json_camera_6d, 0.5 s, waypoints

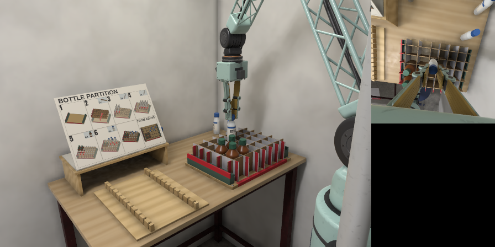R 212 -43 1338, 4 95 31, 78 -22 58, 28. Camera 620, -4 -95 -31
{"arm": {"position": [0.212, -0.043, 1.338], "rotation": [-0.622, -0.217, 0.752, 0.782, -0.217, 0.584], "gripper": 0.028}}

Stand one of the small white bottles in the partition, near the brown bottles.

{"arm": {"position": [0.213, 0.000, 1.353], "rotation": [-0.622, -0.221, 0.751, 0.782, -0.219, 0.583], "gripper": 0.020}}
